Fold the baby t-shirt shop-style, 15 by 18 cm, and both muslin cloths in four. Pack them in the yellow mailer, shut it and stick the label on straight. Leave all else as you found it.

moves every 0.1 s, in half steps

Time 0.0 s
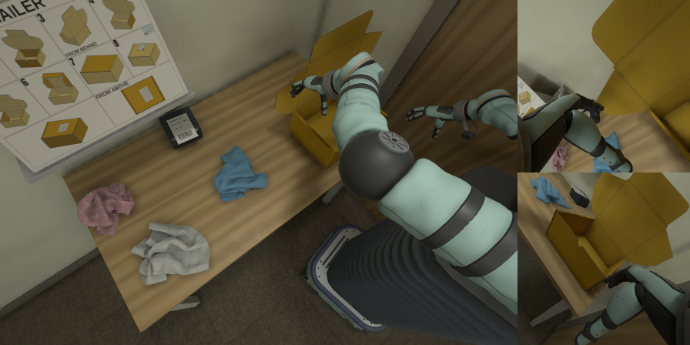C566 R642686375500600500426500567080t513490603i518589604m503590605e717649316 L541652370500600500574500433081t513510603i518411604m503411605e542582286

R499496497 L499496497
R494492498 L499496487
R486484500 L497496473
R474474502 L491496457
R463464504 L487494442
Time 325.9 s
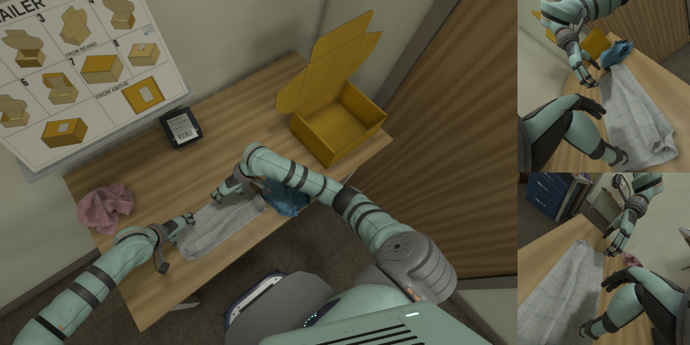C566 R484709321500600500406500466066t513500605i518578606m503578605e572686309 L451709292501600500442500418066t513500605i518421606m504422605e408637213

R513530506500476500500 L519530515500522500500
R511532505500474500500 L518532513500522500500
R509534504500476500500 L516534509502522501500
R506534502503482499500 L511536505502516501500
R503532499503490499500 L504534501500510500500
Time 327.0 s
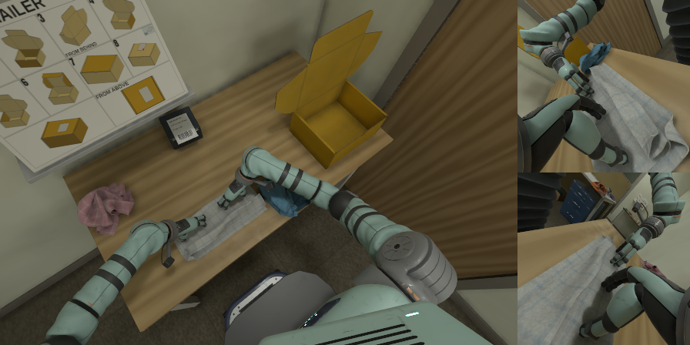C566 R487725323500600500418500443066t513500605i518578606m503578605e569688306 L455725296501600500424500435066t513500605i518421606m504422605e415651219

R500496500 L500496500
R499496502 L498496503
R497498505 L495496507
R497498505 L493496510
R497496505 L492496509
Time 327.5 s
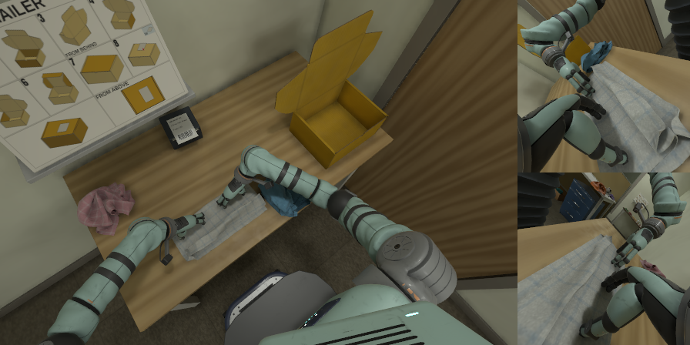C566 R486725324500600500418500443066t513500605i518578606m503578605e568687306 L454725298501600500424500435066t513500605i518421606m504422605e415652220

R495496507 L493496510
R495496507 L493498510501500503500e505498513
R497496505 L493496510e505496513
R497498505 L493496510t500497500i500501500m500501500
R495498507 L494496508t500492501i500505501m500503500
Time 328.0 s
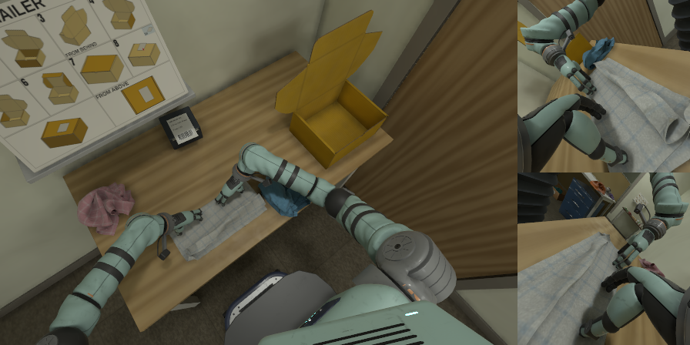C566 R485725326500600500418500443066t513500605i518578606m503578605e566686307 L451725301500600499424499435064t513499605i518422606m504422605e416651223

R497496505 L494496508t500487501i500508501m500505500
R495496504 L493496510t500490500i500507500
R494496505 L493498510t500497500i500502500m500502500
R495496507 L493498510t500501499i500500499m500502500
R498498503 L494496508t500501499i500501499m500503500
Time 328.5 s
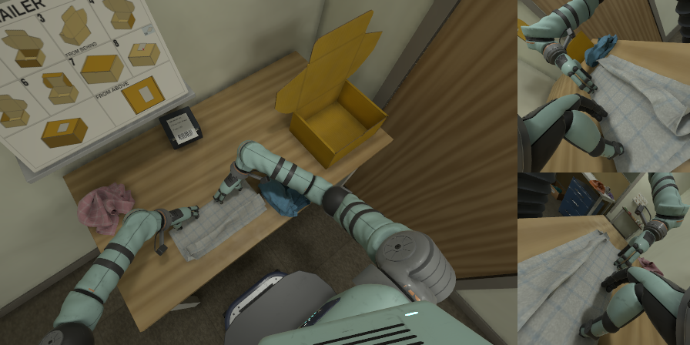C566 R483725328500600500418500443066t513500605i518578606m503578605e564685308 L449725304500600499424500435050t513490605i518428606m504427605e418652224

R499498502 L498496503t500502499i500501499
L500496500t500500499i500501500m500503500
Li500502500m500504500
Lt500499500i500501500m500503500
Li500501500
R501496498 L501496498i500501500m500502500
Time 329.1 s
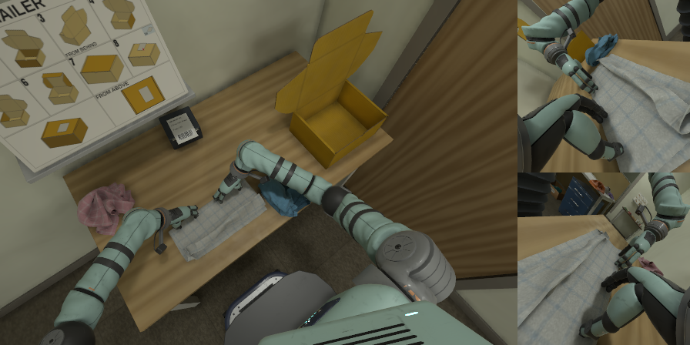C566 R483725328500600500418500443066t513500605i518578606m503578605e564685308 L449724304500600500424499435046t513490604i518431605m504431605e418652225

R501488498501500498500 L499490497
R501478498 L499482497502502501500
R502470497 L501472498t500499500i500501500
R503466495 L502466497t500502500i500498500m500497500
R506464492 L506464492501500498500t500508500i500493500m500491500
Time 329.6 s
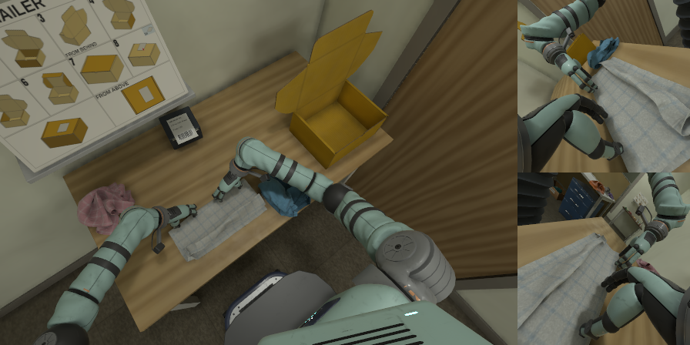C566 R483719328500600500418501443066t513500605i518578606m503578605e565683310 L448719304499600500424499435045t513489604i518431605m504433605e416649224

R510464485 L509466487t500511500i500490500m500489500
R515466479 L513468482t500509500
R519470477 L515468479
R516476477 L514474480
R513484482500500500500 L511484484e493482495
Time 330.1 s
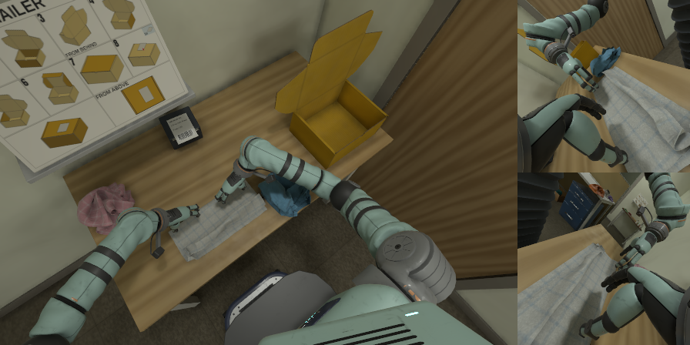C566 R487711323500600501418501443066t513500605i518578606m503578605e570683312 L452712300500600501424500435066t513500604i518422605m504422605e413644220

R507492490 L507490490
R502496497
L501498498
hold
L502498497
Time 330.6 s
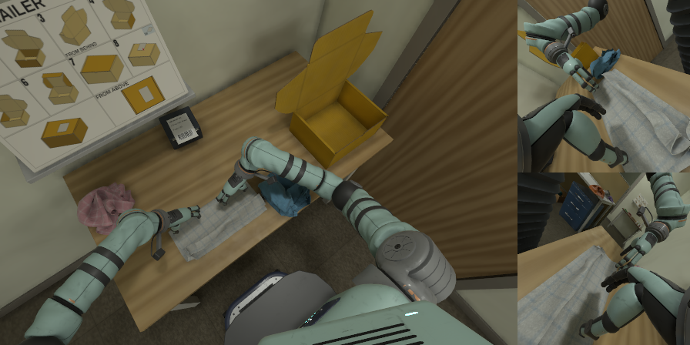C566 R488711322500600501418501443066t513500605i518578606m503578605e571683312 L452711299500600501424500435066t513500604i518422605m504422605e412642220

R501502498 L505504493
R500510500 L506510492
R500520500 L508518489
R498526499 L509526487
R498528499499500502500 L508528489
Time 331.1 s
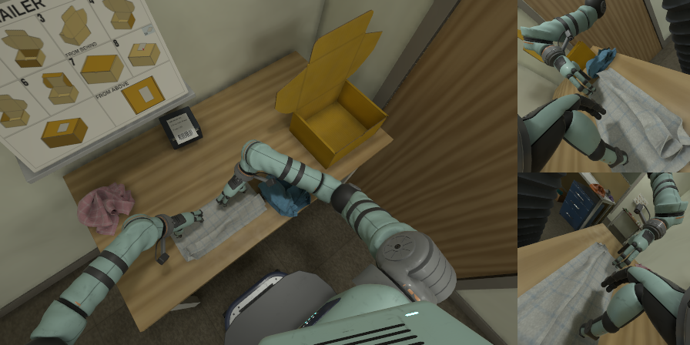C566 R487716322500600500418500443066t513500605i518578606m503578605e570684310 L454716297500600501424500435066t513500604i518422605m504422605e412645220

R500530500e493514483 L506528492497498501500
R501530498e491514482 L506528495
R501528498 L503530495500500500500
R501522498 L501524496
R501516498 L501516498
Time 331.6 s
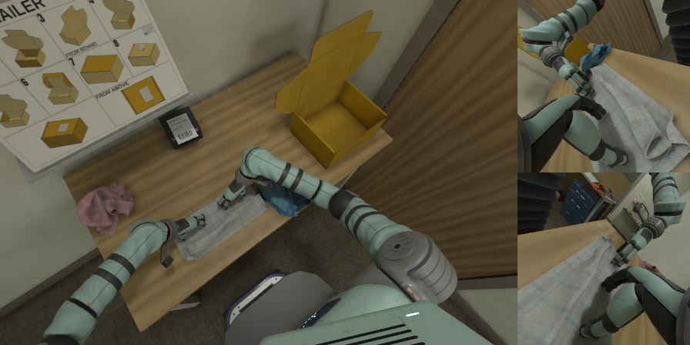C566 R487724323500600500418500443066t513500605i518578606m503578605e569687306 L455724296500600500424500435066t513500604i518422605m504422605e414650220

hold
L501500498
hold
R501498498
hold
R501498498
R501498498 L501498498
R501500498
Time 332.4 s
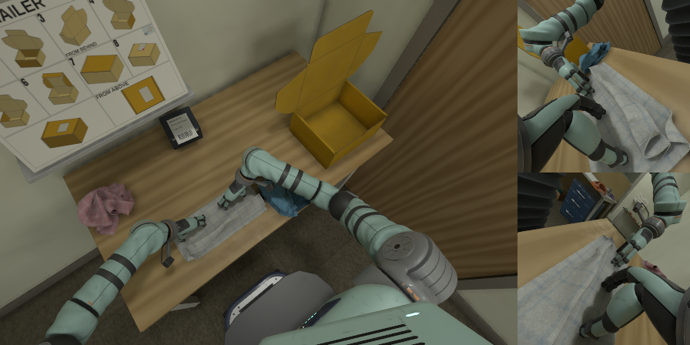C566 R487725323500600500418500443066t513500605i518578606m503578605e569688306 L455725296500600500424500435066t513500604i518422605m504422605e415651220

R501500498 L501500498
hold
hold
R498500503 L498498503m500499500
R495500507 L494500508
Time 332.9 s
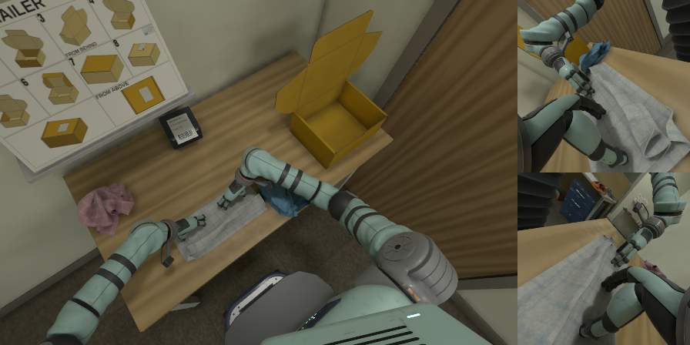C566 R487725323500600500418500443066t513500605i518578606m504578605e569688306 L454725297500600500424500435066t513500604i518422605m504422605e415651220

R494500508 L492500511
R494500508 L492500511
R494500508 L492500511m499500500
R494500508i500501499 L492500511
R494502508t499501500 L492500511t499499500
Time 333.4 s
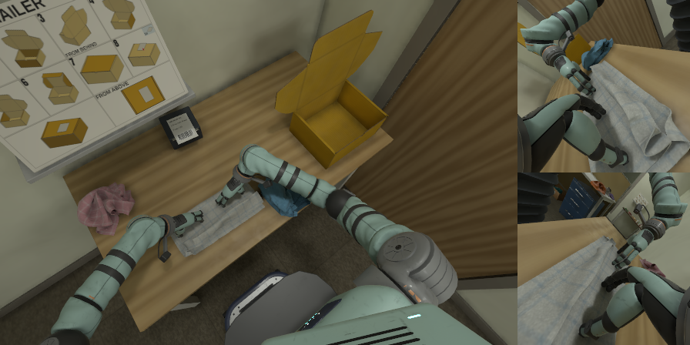C566 R485725325500600500418499443066t513500605i518578606m504579605e567687307 L452725300500600500424500435066t513500604i518421605m504421605e416652222

R494500508 L492500511
R494500508 L492500511
R494500508 L492500511
R494500508 L492502511m499500501
R494500508 L492502511
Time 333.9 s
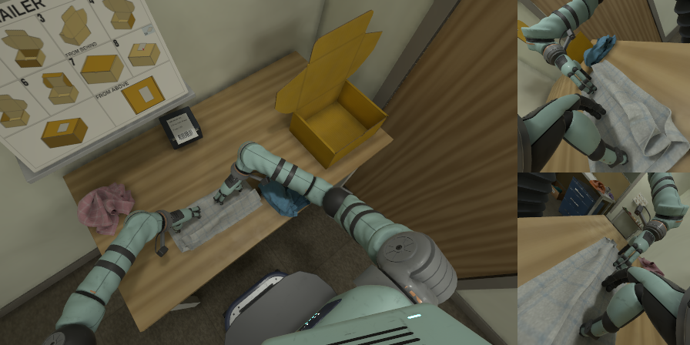C566 R484725328499600500418499443066t513500605i518579605m504579605e564685308 L450726303500600500424500435066t513500604i518421605m504421605e418653224

hold
R499500502t499500500
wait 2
Rm499501500
R500498500 L498498499
R501488498 L498490499
R501478498 L501478498499500502500
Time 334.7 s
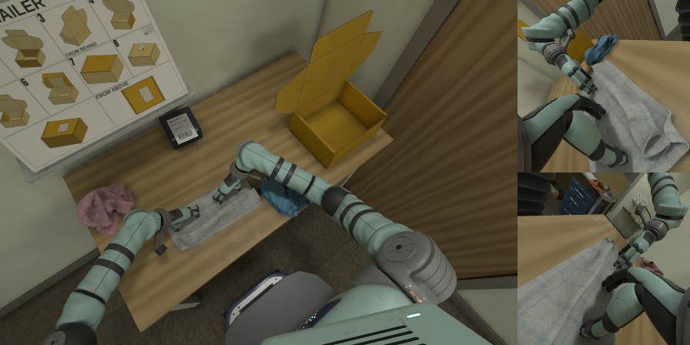C566 R483725328500600500418500443066t512500604i518579605m503579605e564685308 L449725304500600500424500435066t512500604i518421605m503421606e418653224

R502468497 L505466496
R506460492t501500500m501499500 L506462492m501500500
R509460487 L509462487
R511464484 L513462482
R515466479 L516466477
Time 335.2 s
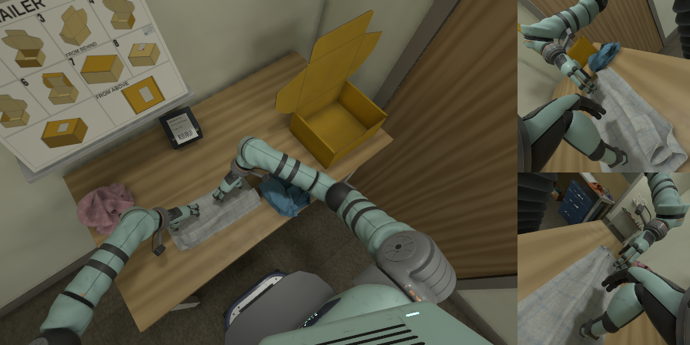C566 R484716326500600500418500443066t513500605i518579605m504579605e567683311 L451716302499600500424499435066t512500604i518421605m503421606e414647222

R518472478 L515472474
R515480479 L516478477
R510486485 L513484482
R505492493
hold
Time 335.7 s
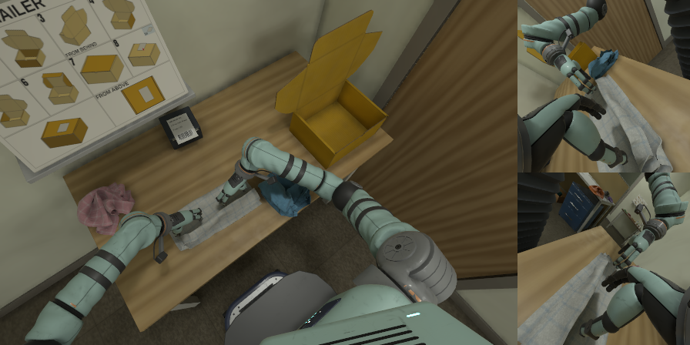C566 R488711322500600500418500443066t513500605i518579605m504579605e571683311 L454711297499600500424499435066t512500604i518421605m504421606e412643219

hold
R501494498500508500500t500505500i500494501m500495500 L501496498500494500500t500495500i500505500m500504499
R504492498500516500500 L501492496500486500500i500510500m500510499e496484499
R507490497500524500500t500505500m500495500 L497490493500476500500t500495500i500505500m500505500
R507490497500530500500t500505500i500496500m500499500e514512488 L497490493500470500500t500495500i500504500m500505500
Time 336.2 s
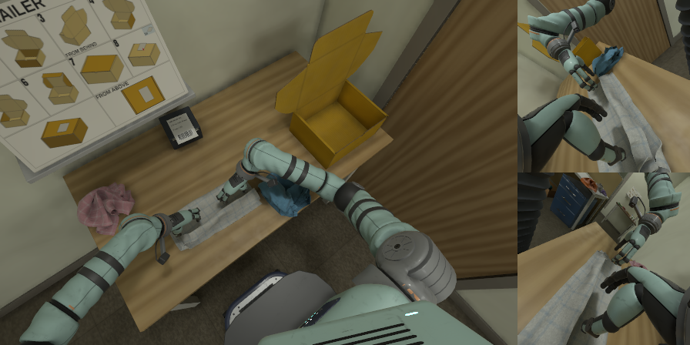C566 R488710322500600500412500453057t513504605i518574606m504574605e573684311 L453710297500600499431499427055t512496604i518429605m504428605e411640218

R507490497500534500500t500501500i500499500m500499500e513514485 L497490493502468501500t500495500i500502500m500503500
R507492497500534500500t500506500i500497500m500498500e515512486 L497492493500468500500t500497500m500502500
R507492497500534500500t500499500i500501500m500499500e512510486 L500492493500468500500t501490500i500507500m500504500
R508492498500534500500e512510486 L500492493500468500500t500498500i500501500m500501500
R507494497500534500500e509512487 L499494494500468500500t501490499i500506499m500504499
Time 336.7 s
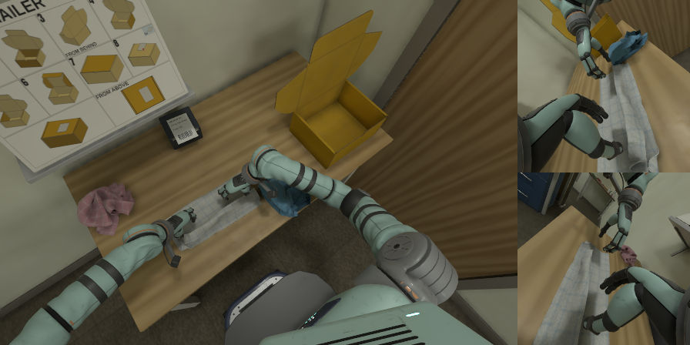C566 R490708322500600500401500484052t513507605i518572606m504573605e578687307 L453709295499600500456499410042t513487605i518433606m504432605e409635216

R507496497501534498500 L499496494500468500500t500503500i500498500m500499500
R506496499501532498500 L501494496501468498500m500499500
R507496497500532500500 L503496495501468498500
R507496497500534500500 L503498495500468500500
R508498496502534501500 L503498495502466501500i500499500
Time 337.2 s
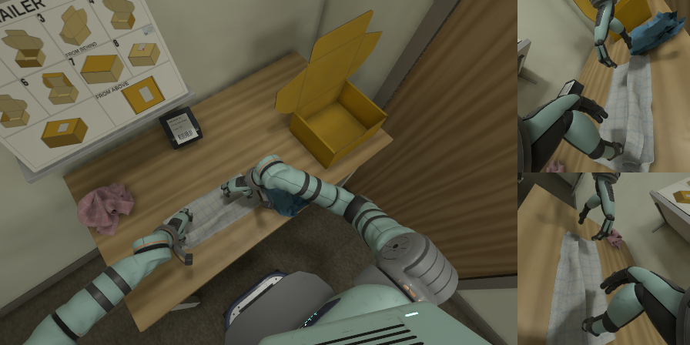C566 R491708322501600500401501516054t513506605i518573606m504573605e580690303 L453708294500600500486500401046t513490605i518432605m504431605e409641214

R508498496502534501500e498518472 L505498496502466501500
R509500497502534501500 L505500496502466501500
R508500496502534501500 L505502496502466501500
R508504496500532500500 L507502497503466499500
R508504496502532501500 L507504497503466499500
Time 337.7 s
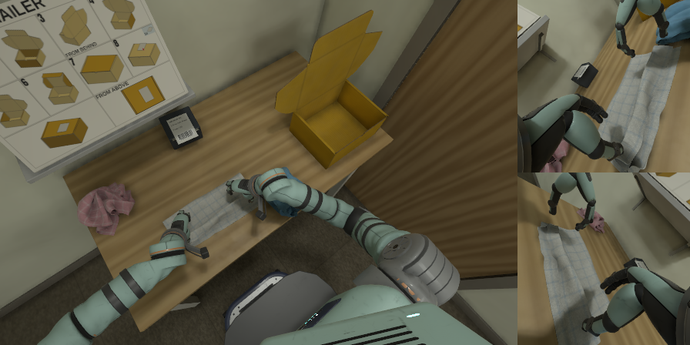C566 R493709321500600500412499547054t513506605i518573606m504573605e580695295 L454709294500600501518501402046t513490605i518431605m504431605e411648215

R508506496502534501500 L507506497502466501500
R508506496502534501500 L505506496500466500500
R507508497502532501500 L504508498500466500500e516518519
R504510498500530500500 L504512498502470501500e516518519
R501514498500526500500 L504514498502476501500
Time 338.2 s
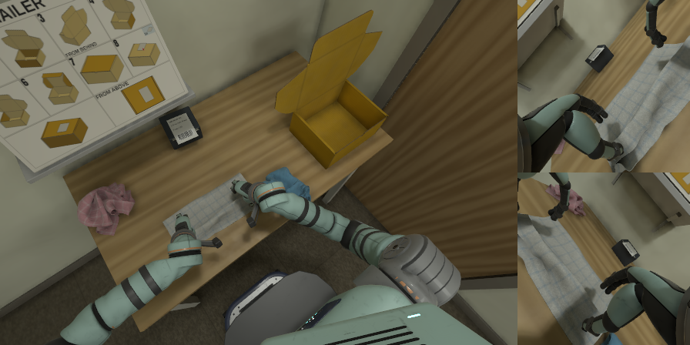C566 R495712321499600501430498572054t513506605i518573606m504573605e577699286 L455712294499600502548502412046t513490605i518431605m504431605e415654219

R501518498 L501518498500486500500
R501518498502504501500 L501518498
R501510498 L501510498
R501502498
L501498498
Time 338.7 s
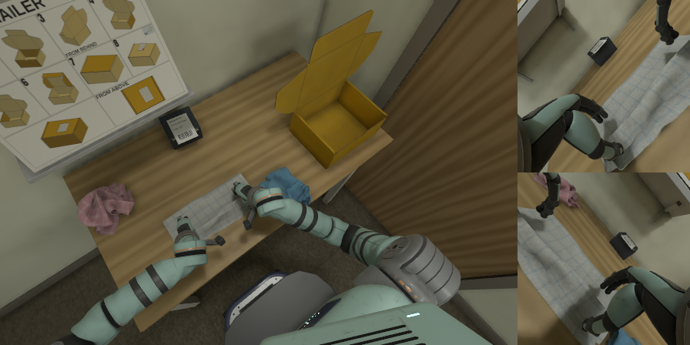C566 R495716321498600502435498576054t513506605i518573606m504573605e577700284 L455716294499600502553502416046t513490605i518431605m504431605e417657220

hold
R501498498 L501498498
R501502498 L501504498
R501510498 L502510497
R501518498 L502516497
R501522498 L502522497
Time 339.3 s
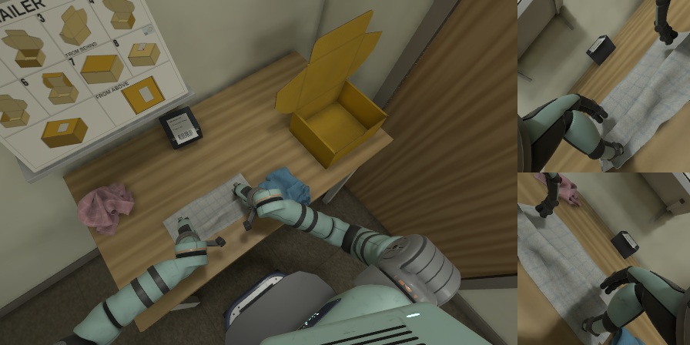C566 R495718321499600502435498576054t513506605i518573606m504573605e578700284 L455718293499600502553502415046t513490605i518431605m504431605e418659219

R501524498 L502524497
R501524498 L502524497502498501500
R501518498 L502520497
R501512498 L502512497
R501504498 L501504498
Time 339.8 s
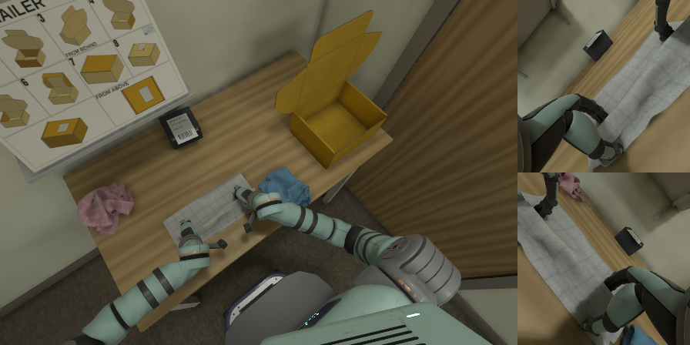C566 R495725321499600502435498576054t513506605i518573606m504573605e580700284 L455725293499600502554503416046t513490605i518431605m504431605e419662219

hold
hold
R501498498
R500500500 L501500498
R500502500
R501502498
